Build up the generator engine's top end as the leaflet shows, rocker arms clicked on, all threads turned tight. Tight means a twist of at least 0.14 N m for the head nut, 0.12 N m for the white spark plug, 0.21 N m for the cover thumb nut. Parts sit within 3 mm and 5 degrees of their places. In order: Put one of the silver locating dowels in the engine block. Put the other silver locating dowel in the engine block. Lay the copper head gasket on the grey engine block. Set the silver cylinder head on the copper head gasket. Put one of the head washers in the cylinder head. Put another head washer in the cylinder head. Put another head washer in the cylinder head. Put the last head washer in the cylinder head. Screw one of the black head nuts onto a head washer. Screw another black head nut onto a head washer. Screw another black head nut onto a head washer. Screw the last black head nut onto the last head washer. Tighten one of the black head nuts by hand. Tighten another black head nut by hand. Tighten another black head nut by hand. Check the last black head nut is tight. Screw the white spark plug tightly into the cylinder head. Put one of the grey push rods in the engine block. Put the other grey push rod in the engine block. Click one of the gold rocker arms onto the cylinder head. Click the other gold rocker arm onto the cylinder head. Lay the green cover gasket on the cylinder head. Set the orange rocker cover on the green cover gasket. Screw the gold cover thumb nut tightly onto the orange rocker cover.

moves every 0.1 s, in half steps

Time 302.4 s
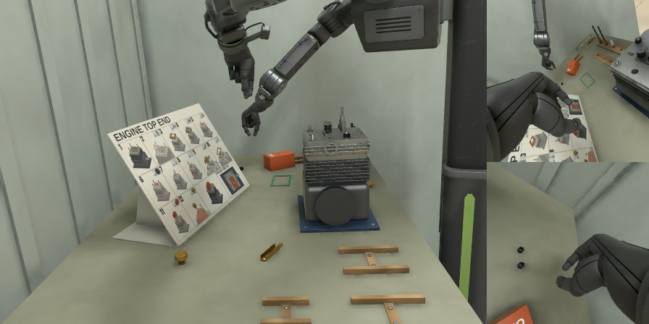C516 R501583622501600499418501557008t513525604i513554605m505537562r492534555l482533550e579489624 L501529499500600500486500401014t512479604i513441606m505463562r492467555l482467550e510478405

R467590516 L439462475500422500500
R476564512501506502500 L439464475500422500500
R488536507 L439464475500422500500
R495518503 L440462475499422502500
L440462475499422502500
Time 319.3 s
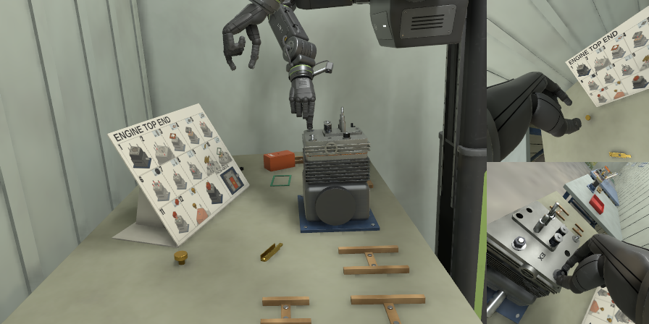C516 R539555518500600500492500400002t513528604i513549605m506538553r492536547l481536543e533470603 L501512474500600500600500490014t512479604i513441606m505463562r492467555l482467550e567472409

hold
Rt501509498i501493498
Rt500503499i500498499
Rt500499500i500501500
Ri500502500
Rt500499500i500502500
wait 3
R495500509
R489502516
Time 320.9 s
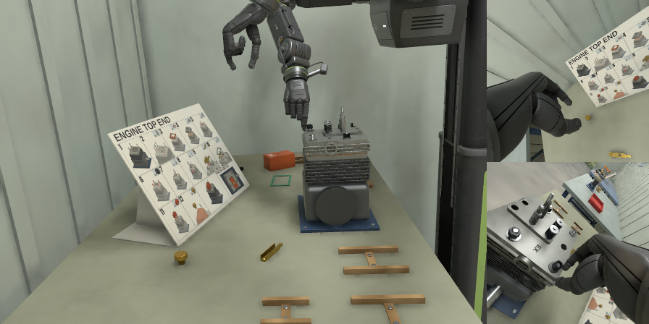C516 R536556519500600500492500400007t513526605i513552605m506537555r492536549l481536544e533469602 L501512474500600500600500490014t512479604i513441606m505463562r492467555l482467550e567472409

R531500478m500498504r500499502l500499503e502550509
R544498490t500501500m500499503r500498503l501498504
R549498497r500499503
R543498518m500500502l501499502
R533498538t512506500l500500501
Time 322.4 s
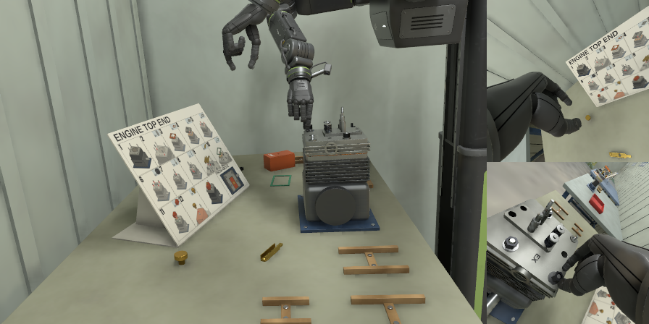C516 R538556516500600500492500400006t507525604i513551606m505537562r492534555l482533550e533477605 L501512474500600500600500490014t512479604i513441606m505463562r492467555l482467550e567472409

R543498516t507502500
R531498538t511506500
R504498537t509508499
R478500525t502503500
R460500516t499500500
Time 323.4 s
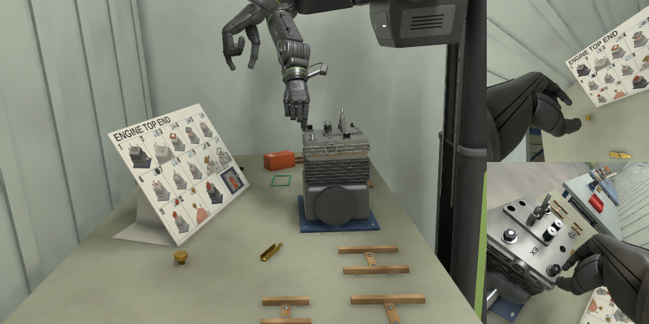C516 R536556517500600500492500400005t513527604i513551605m505537562r492534555l482533550e534475605 L500512474500600500600500490014t512479604i513441606m505463562r492467555l482467550e567472409

R545498488i500501500
R552498494
R543498516t507502500
R531498538t511506500e513504537
R502498538t509509499e508482529
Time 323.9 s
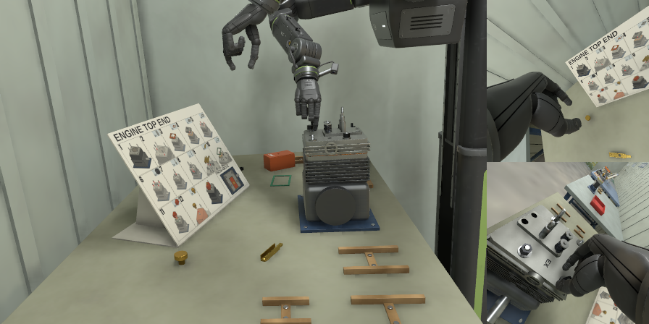C516 R543556518500600500492500400007t512525605i513552605m505537562r492534555l482533550e535480608 L501512474500600500600500490014t512479604i513441606m505463562r492467555l482467550e567472409

R478500525t502503500
R460500516t499500500
R456500509t497499500
R460500489t498499500i499496500
R476500466
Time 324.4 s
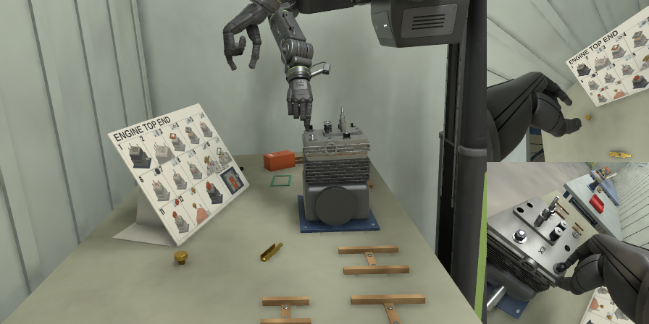C516 R537556520500600500492500400006t513527604i513555606m505537562r492534555l482533550e534475608 L501512474500600500600500491014t512479604i513441606m505463562r492467555l482467550e567472409

R506498464
R529498477
R545498488
R549498495i500501500
R545498517t507502500
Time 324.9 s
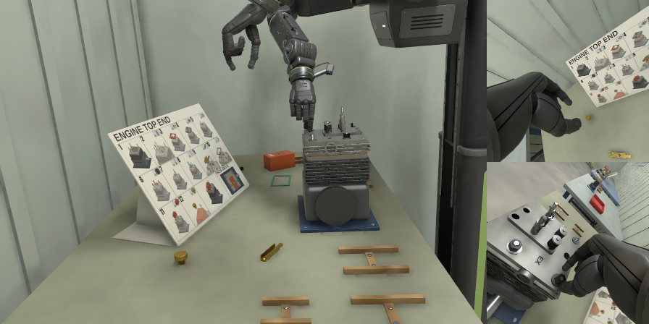C516 R540556516500600500492500400010t504521604i513552606m505537562r492534555l482533550e534478605 L500512474500600500600500490014t512479604i513441606m505463562r492467555l482467550e567472409

R533498538t511506500
R504498537t509509499
R477500525t502503500
R458500515t499500500e495460495
R454500508t497499500
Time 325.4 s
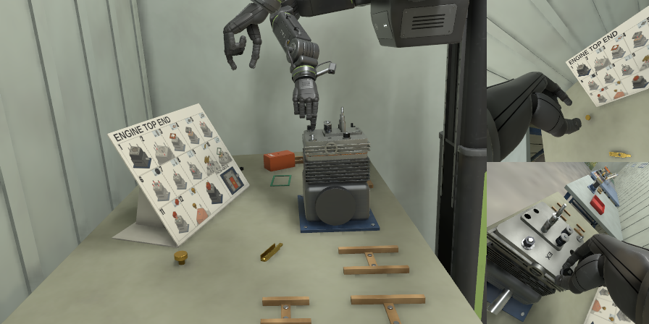C516 R541556520500600500492500400006t515528605i513556606m505537563r492534555l482533550e535477609 L501512474500600500600500491014t512479604i513441606m505463562r492467555l482467550e567472409

R460500489t498499500i500496499
R478500467i500493498
R506498464
R529498477i499500500
R545498488i500501500
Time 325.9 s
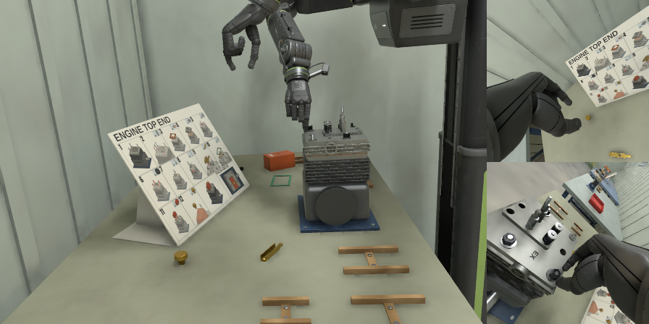C516 R537556516500600500492500400005t511526605i513551605m505537562r492534555l482533550e533475604 L501512474500600500600500490014t512479604i513441606m505463562r492467555l482467550e567472409

R549498495
R545498517t507502500
R535498539t512506500
R520498539t510508499
Rt502503499
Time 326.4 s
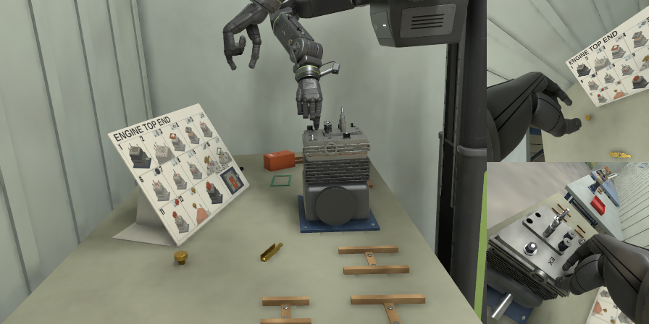C516 R544556519500600500492500400005t515527605i513552605m505537563r492534555l482533550e535479609 L501512474500600500600500491014t512479604i513441606m505463562r492467555l482467550e567472409

Rt498500500
R500500506
hold
hold
hold
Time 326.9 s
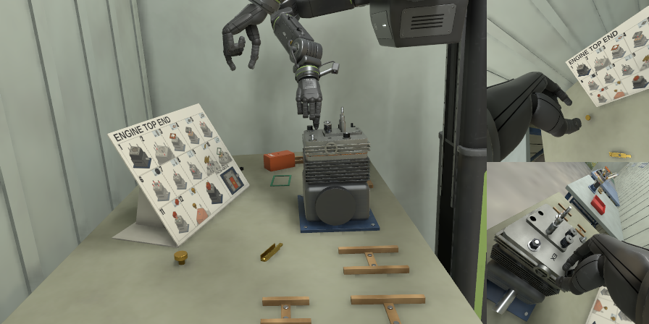C516 R544556521500600500492500400005t513527605i513552605m505537563r492534555l482533550e536479610 L501512474500600500600500490014t512479604i513441606m505463562r492467555l482467550e567472409

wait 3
R503498503
R503498503
hold
hold
R485500500
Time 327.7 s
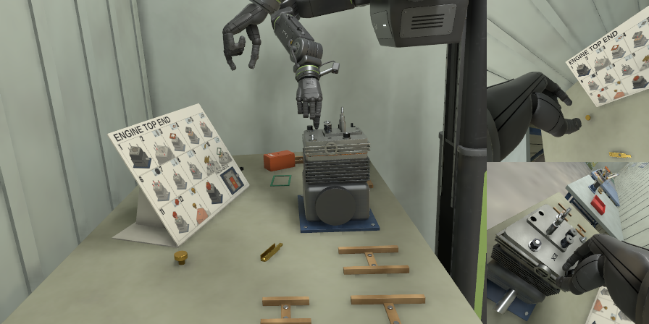C516 R544556521500600500492500400005t513527605i513552605m505537563r492534555l482533550e536479611 L501512474500600500600500490014t512479604i513441606m505463562r492467555l482467550e567472409

R471500498
R458500503
R455498504i499501501
R454500487e488472468
R470502467i499494499e486488454
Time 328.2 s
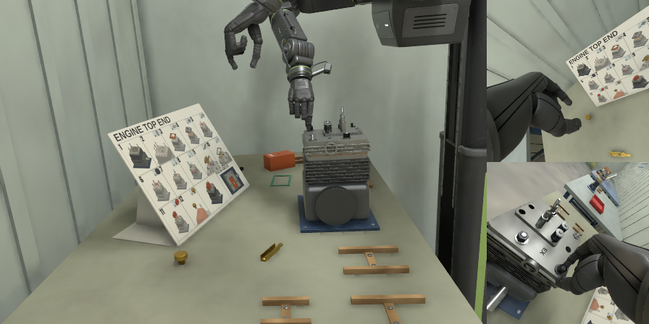C516 R537556520500600500492500400007t513527605i513556606m505537562r492534555l482533550e534474608 L501512474500600500600500491014t512479604i513441606m505463562r492467555l482467550e567472409

R501500467i500495499
R531496478i500499500
R549496489
R552498494
R543498516t506503500
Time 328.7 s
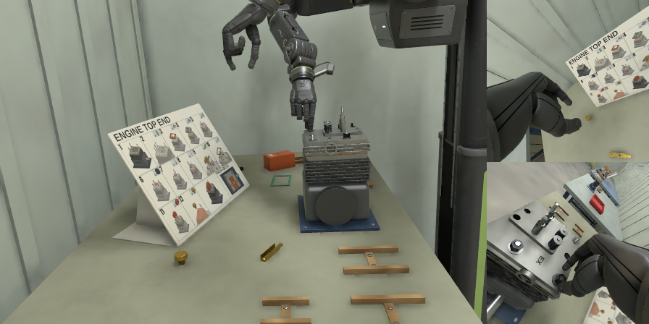C516 R540556516500600500492500400012t506520605i513552606m505537562r492534555l482533550e534477605 L501512474500600500600500490014t512479604i513441606m505463562r492467555l482467550e567472409

R527498537t508508499
R500500537
R477500525t501502500
R460500516t499500500
R456500509t499499500
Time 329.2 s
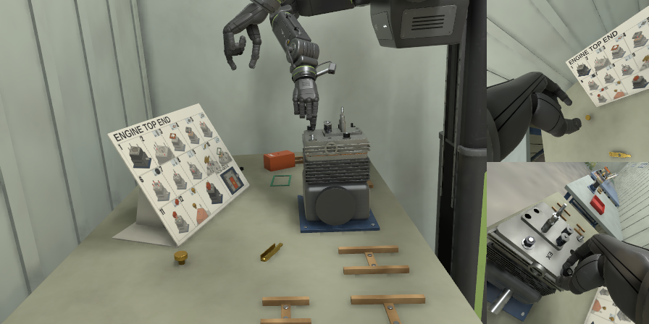C516 R541556520500600500492500400006t513527605i513556607m505537563r492534555l482533550e535477609 L501512474500600500600500491014t512479604i513441606m505463562r492467555l482467550e567473409

R460500489i499496498
R476500466i500492498
R505498466
R529498477i500499500
R545498488i500501500e501526496
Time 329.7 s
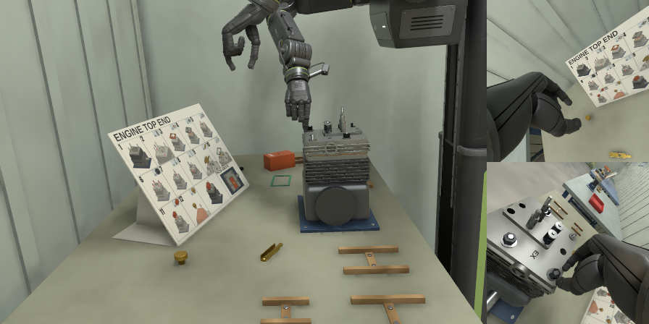C516 R537556516500600500492500400005t511526604i513551605m505537562r492534555l482533550e533475604 L500512474500600500600500490014t512479604i513441606m505463562r492467555l482467550e567472409

R549498495e503528503
R545498517t507502500e507516519
R533498538t511506500
R504498537t510508499
R477500525t502502500
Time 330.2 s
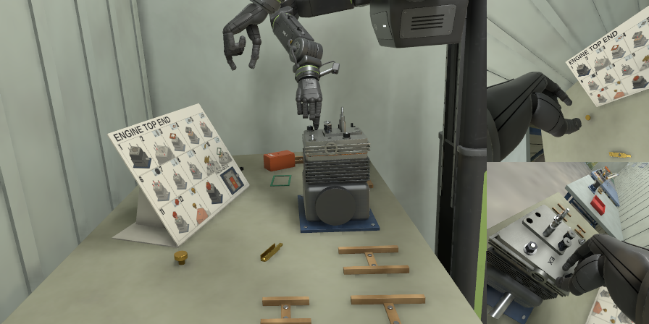C516 R543556519500600500492500400005t514527604i513552605m505537563r492534555l482533550e535478609 L501512474500600500600500491014t512479604i513441606m505463562r492467555l482467550e567472409

R458500515t499500500
R454500508t497499500
R460500489
R476500468i500493499
R505498466
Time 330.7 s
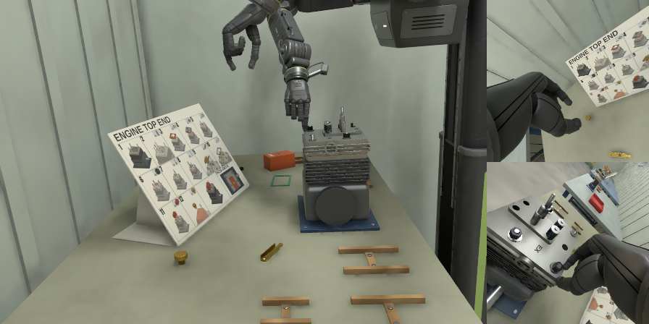C516 R536556519500600500492500400005t513527604i513553605m505537562r492534555l482533550e534473606 L500512474500600500600500491014t512479604i513441606m505463562r492467555l482467550e567472409

R529496477i500499500
R546498486
R550498493
R543500516t506504500
R531498538t511507500
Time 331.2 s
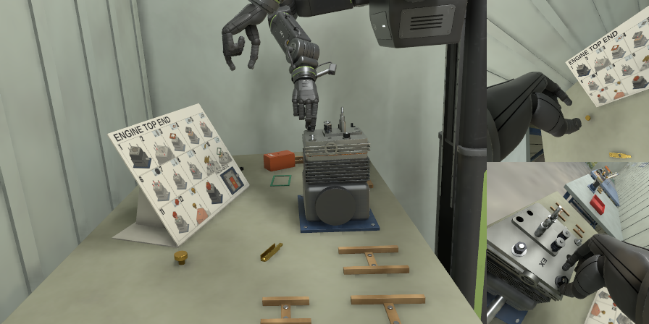C516 R542556516500600500492500400011t506520605i513552605m505537562r492534555l482533550e534478605 L500512474500600500600500490014t512479604i513441606m505463562r492467555l482467550e567472409

R504498537t511509499
R478498525t502502500e501468511
R460500516t499500500
R454500514t497499500
R461500514t498499500
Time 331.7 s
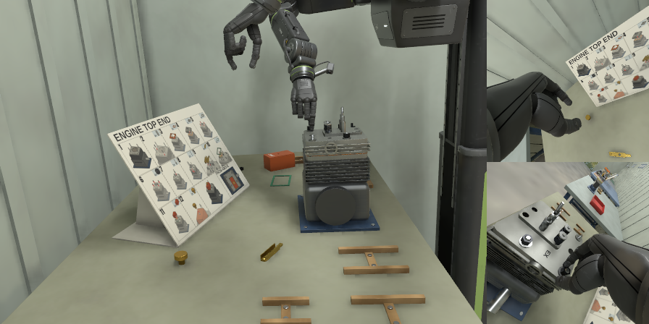C516 R539556520500600500493500400008t514527604i513559607m505537562r492534555l482533550e534474608 L501512474500600500600500491014t512479604i513441606m505463562r492467555l482467550e567472409

Ri499492498
Ri500494498
Ri500499500
hold
hold
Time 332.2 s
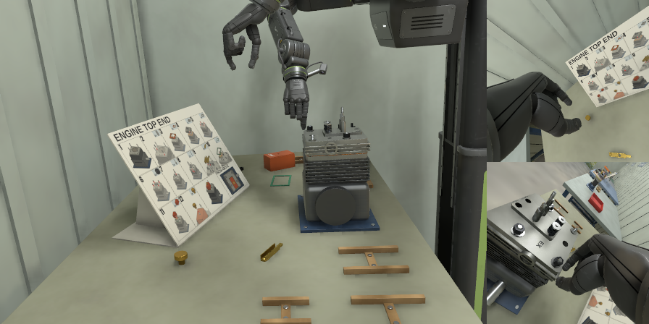C516 R536556522500600500492500400005t513527604i513552605m505537562r492534555l482533550e534472608 L501512474500600500600500490014t512479604i513441606m505463562r492467555l482467550e567472409

hold
hold
R501484502
R503472505
R496466513500506500500
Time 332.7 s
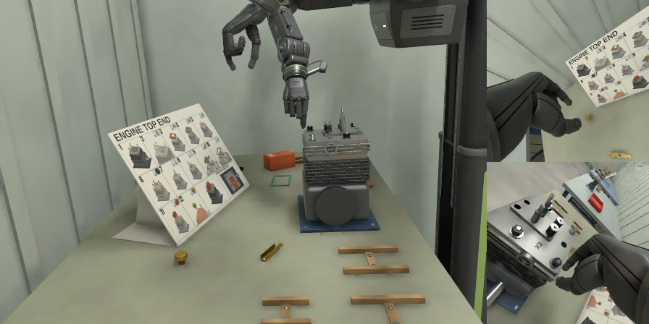C516 R536554522500600500492500400005t513527604i513552605m505537562r492534555l482533550e534470608 L501512474500600500600500490014t512479604i513441606m505463562r492467555l482467550e567472409

R487468532500512500500
R473474561500524500500
R458476590500534500500
R447476614500544500500
R439478630500550500500
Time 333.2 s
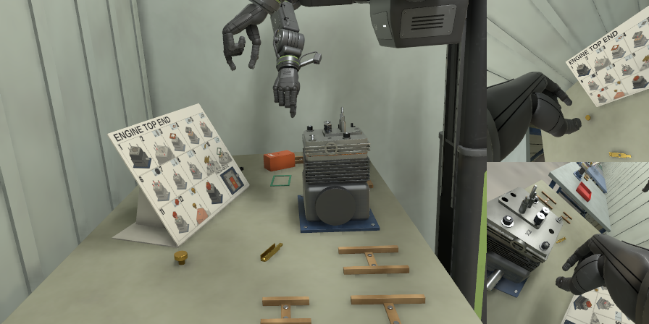C516 R529548534500600500476500403005t513527604i513552605m505537562r492534555l482533550e540467621 L501512474500600500600500490014t512479604i513441606m505463562r492467555l482467550e567472409

R435480638500554500500e575488604
R434484641500556500500e576486592
R432490641500556500500e580500587
R431496643500556500500e580514578
R431500643502556501500
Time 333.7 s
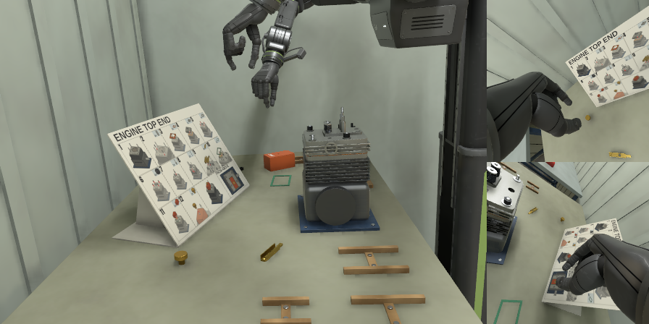C516 R515546561500600499441499419005t513527604i513552605m505537562r492534555l482533550e555466641 L501512474500600500600500490014t512479604i513441606m505463562r492467555l482467550e567472409

R431506643502556501500
R435528636502554501500
R440556625502550501500
R450588606502544501500
R456612592502536501500
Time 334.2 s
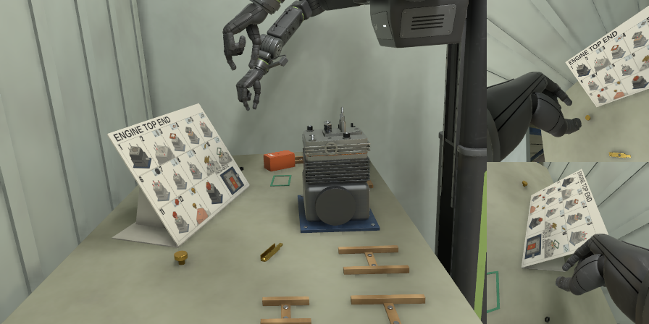C516 R502553587500600499417500445005t513527604i513552605m505537562r492534555l482533550e565472649 L501512474500600500600500490014t512479604i513441606m505463562r492467555l482467550e567472409

R461628580502532501500
R465634573502530501500
R468638572501528502500
R468636570499528502500
R470630564499526502500
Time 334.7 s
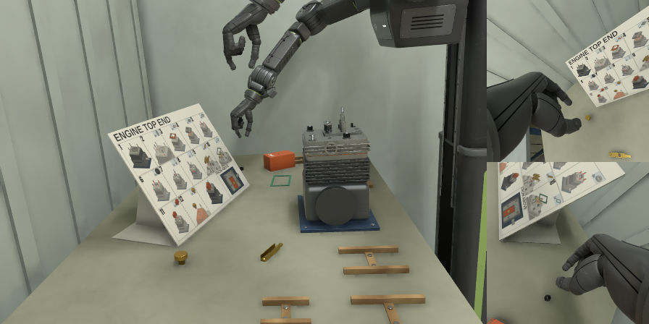C516 R494579603501600500407500464005t513527604i513552605m505537562r492534555l482533550e564488645 L501512474500600500600500491014t512479604i513441606m505463562r492467555l482467550e567472409

R472618557499524502500
R479594544501520502500
R485568531501514502500
R493540517
R496520507
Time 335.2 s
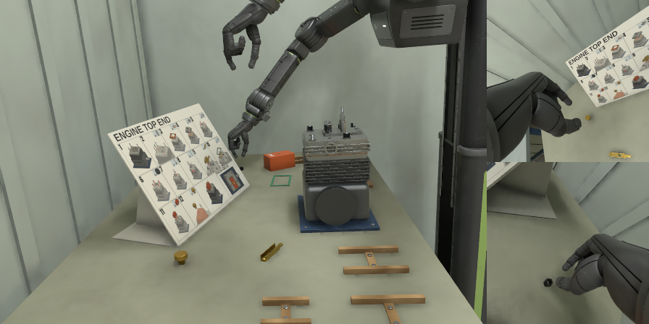C516 R489597612500600500403500476005t513527604i513552605m505537562r492534555l482533550e562501639 L501512474500600500600500490014t512479604i513441606m505463562r492467555l482467550e567472409

hold
hold
hold
hold
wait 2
R501498496
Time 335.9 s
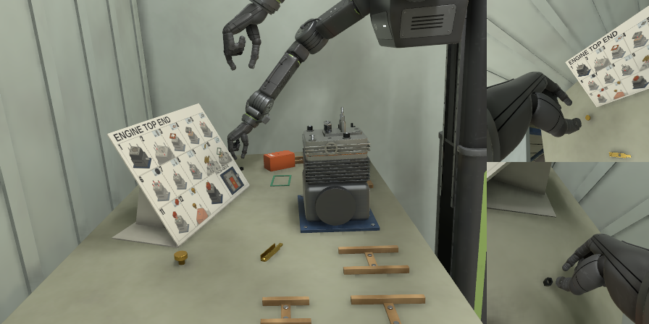C516 R489598612500600500403500476005t513527604i513552605m505537562r492534555l482533550e561502638 L501512474500600500600500490014t512479604i513441606m505463562r492467555l482467550e567472409

hold
R501498496
hold
R502498499
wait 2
R504504499500492500500t500497500i500503500
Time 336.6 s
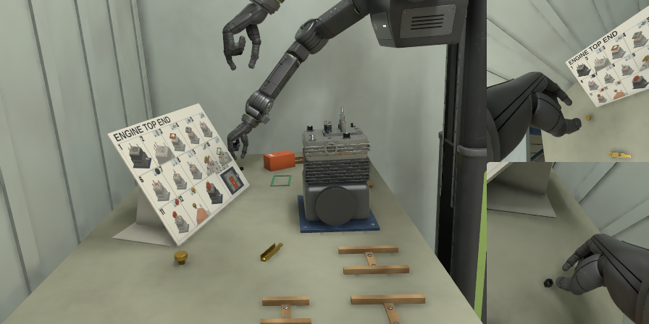C516 R489598612500600500403500476005t513526604i513552605m505537562r492534555l482533550e561502638 L501512474500600500600500490014t512479604i513441606m505463562r492467555l482467550e567472409

R504508499501484498500t500495500i500505500
R506516500501472498500
R507520504500462500500
R505520504500456500500
R505518505500454500500e452492449
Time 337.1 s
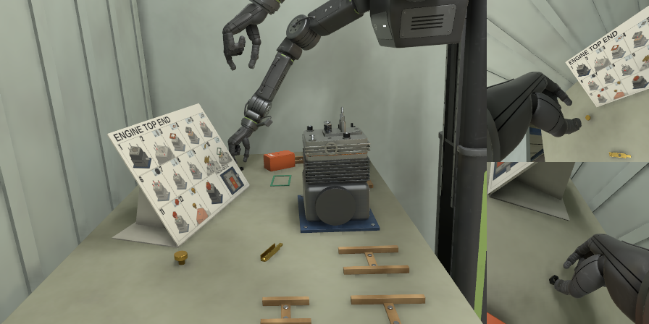C516 R490602612500600499411500455012t512522604i513557605m505537563r492534555l482533550e554498633 L501512474500600500600500491014t512479604i513441606m505463562r492467555l482467550e567472409

R505516505502456501500
R508520502501462498500
R508526502501472498500
R506528502
R504522501500492500500
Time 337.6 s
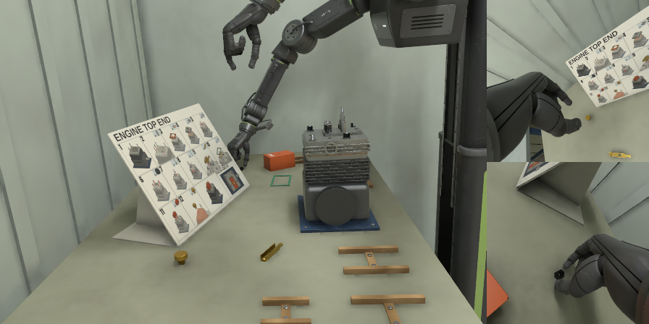C516 R490606612501600500422500437012t512522604i513557605m505537563r492534555l482533550e549502625 L501512474500600500600500491014t512479604i513441606m505463562r492467555l482467550e567472409

hold
hold
R502500499
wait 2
Rt500506500i500495500
hold
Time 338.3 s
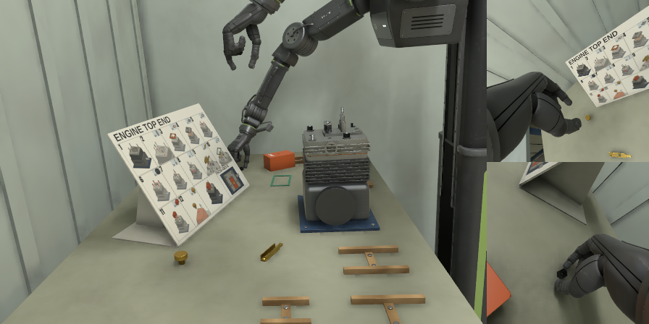C516 R490608612500600500423500437011t512523604i513556605m505537563r492534555l482533550e549504624 L501512474500600500600500491014t512479604i513441606m505463562r492467555l482467550e567472409

Ri500495500
Rt500504500i500494500
Rt500504500i500495500
Rt500501500i500498500
Rt501505498i501495498m500500499l500500499
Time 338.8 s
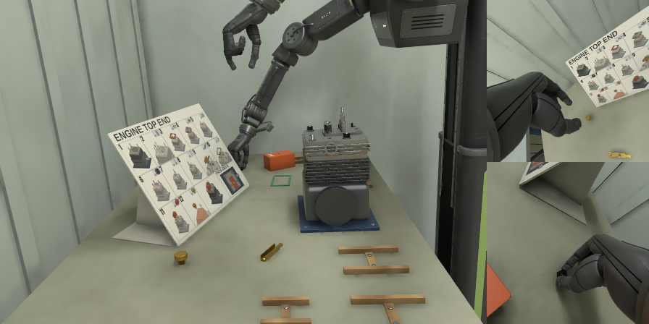C516 R490608612500600500423500437003t512527605i513550606m505537562r492534555l482533550e549504624 L501512474500600500600500490014t512479604i513441606m505463562r492467555l482467550e567472409

Rt501509496i502491496m500500497r500500497l501500498
Rt501509497
Rt501510497i501491497m500500497l501500498
Rm500500497r500500498l500500498
Rr500500498l500500498
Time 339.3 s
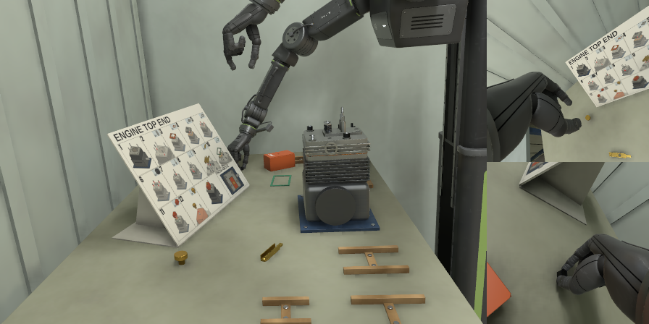C516 R490608612500600500423500437002t513528604i513550605m505537559r492534552l483533547e549504624 L501512474500600500600500490014t512479604i513441606m505463562r492467555l482467550e567472409

Rm500500497r500500498l500500498
hold
Rm500500497r500500498l500501498
R502490499e506496510
R502476499e505480520
R507454490m500501498r499501498l500501498e508458540
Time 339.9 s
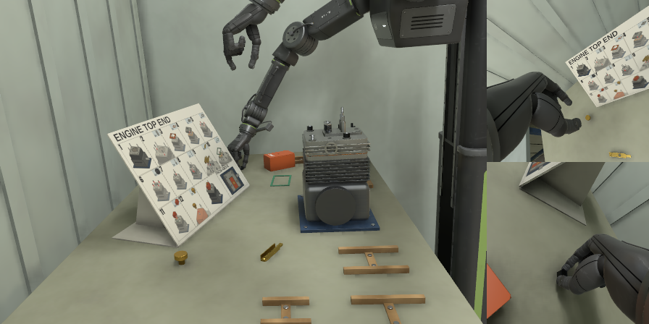C516 R490607612500600500423500437002t513529604i513550605m505537554r492534549l482534544e550503625 L501512474500600500600500490014t512479604i513441606m505463562r492467555l482467550e567472409

R513434475500498500500e507436548
R520410452e506414552
R527388433500496500500
R533372420500494500500r500501499
R536364415500494500500
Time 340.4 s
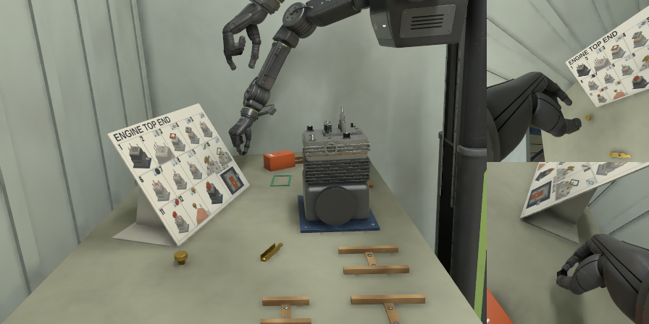C516 R493592605500600500423500436003t513529604i513550605m505538553r491535547l482535543e551486635 L501512474500600500600500490014t512479604i513441606m505463562r492467555l482467550e567472409

R537362413498494499500
R537360413498494499500
R539362411499492498500e508392502
R540364409
R544378400501492498500e512436501
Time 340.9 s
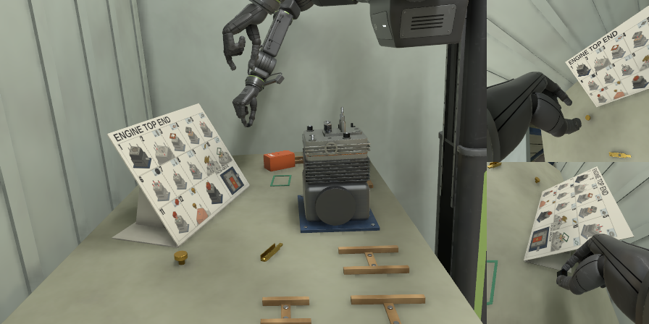C516 R500562585499600500426499433003t513529604i513550605m505538553r491536547l482535543e553464638 L501512474500600500600500490014t512479604i513441606m505463562r492467555l482467550e567472409

R551398385501490498500e510480507
R555428370501490498500e500530506
R560456359499488498500e477554485
R560478353498488499500
R561490349498488499500
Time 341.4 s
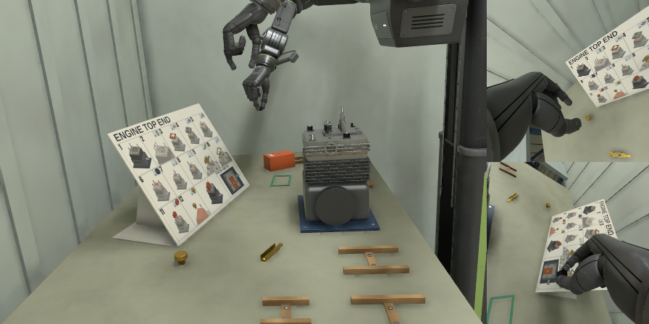C516 R511548560500600501431501428003t513529604i513550605m505538553r491536547l482535543e552467637 L501512474500600500600500491014t512479604i513441606m505463562r492467555l482467550e567472409

R562496345498490499500
R562498345498490501500e428542399
R562498345498490501500
R562498345498490501500
R562498345498490499500
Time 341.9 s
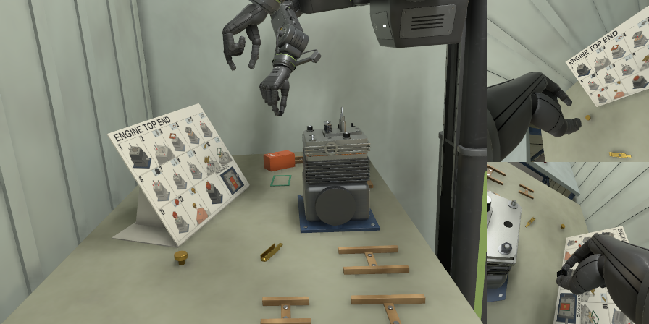C516 R523547529500600500436500423003t513529604i513550605m505538553r491536547l482535543e538475617 L501512474500600500600500491014t512479604i513441606m505463562r492467555l482467550e567472409

R562498345498490499500e453530356
R560498351498490501500
R558496360499490502500
R550498381499490502500
R540498409
